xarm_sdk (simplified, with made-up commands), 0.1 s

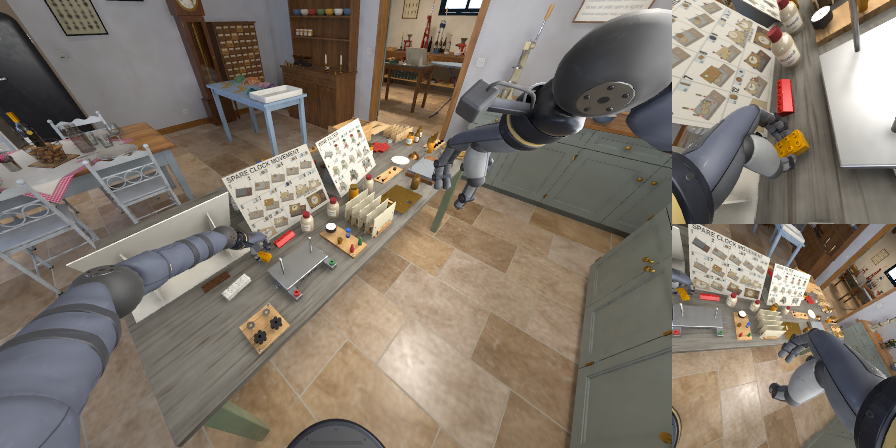R 462 -203 482, 0 0 -100, 99 14 0, 43, tips 15 18 124, 24 76 125, 6 75 125, -10 41 66, -21 39 59. L 692 288 24, 0 0 -100, -94 34 0, 26, tips 15 -26 124, 24 -67 125, 6 -66 125, -10 -41 64, -21 -39 58. Base. Head 0 43. Camera 134 0 710, 73 0 -68, 0 -100 0
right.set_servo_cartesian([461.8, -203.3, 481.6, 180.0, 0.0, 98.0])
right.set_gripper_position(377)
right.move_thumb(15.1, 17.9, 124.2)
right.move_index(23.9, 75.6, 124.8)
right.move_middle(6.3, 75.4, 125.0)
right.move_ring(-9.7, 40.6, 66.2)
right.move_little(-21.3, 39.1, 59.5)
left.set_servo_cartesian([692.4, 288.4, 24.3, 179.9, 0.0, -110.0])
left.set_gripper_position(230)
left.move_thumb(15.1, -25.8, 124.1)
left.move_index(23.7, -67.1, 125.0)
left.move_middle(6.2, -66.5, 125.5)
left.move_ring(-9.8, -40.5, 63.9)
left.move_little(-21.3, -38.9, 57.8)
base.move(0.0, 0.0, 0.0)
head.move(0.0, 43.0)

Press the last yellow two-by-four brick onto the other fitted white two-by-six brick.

right.set_servo_cartesian([461.3, -203.2, 481.8, 180.0, 0.0, 98.0])
right.set_gripper_position(382)
right.move_thumb(15.2, 18.0, 124.2)
right.move_ring(-9.7, 40.6, 66.3)
right.move_little(-20.7, 38.7, 59.8)
left.set_servo_cartesian([688.4, 287.6, 62.9, 179.9, 0.1, -109.3])
left.set_gripper_position(97)
left.move_thumb(18.9, -60.6, 109.8)
left.move_index(21.9, -51.1, 119.7)
left.move_middle(5.5, -49.6, 117.8)
left.move_ring(-9.8, -40.5, 61.0)
left.move_little(-20.1, -39.4, 55.4)
head.move(0.1, 43.0)
